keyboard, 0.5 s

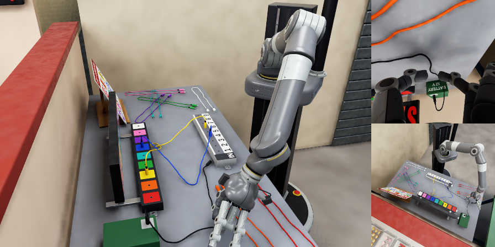R 80 687 645, -50 86 -12, 0 -14 -99, 21, tips 0 -24 158, 30 123 158, 0 21 160, -30 125 157. Base. Camera 1535, -1 48 88, 100 1 0

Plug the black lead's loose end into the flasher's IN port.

> f28 s1
